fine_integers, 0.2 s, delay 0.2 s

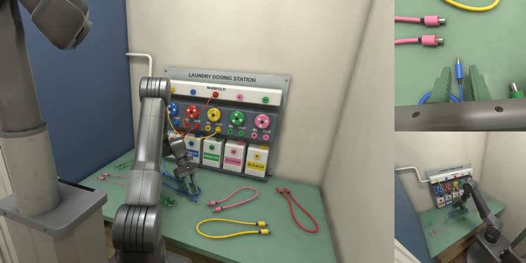R 468 -9 52, -36 -52 -78, -82 57 1, 25. Base. Camera -345 -300 663, 89 31 -35, 34 -94 4
46758,-909,5203,11683,-22147,4079,2541,0,0,0

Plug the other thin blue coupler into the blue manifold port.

47205,-851,5201,11774,-22121,4136,2540,3,-8,-2
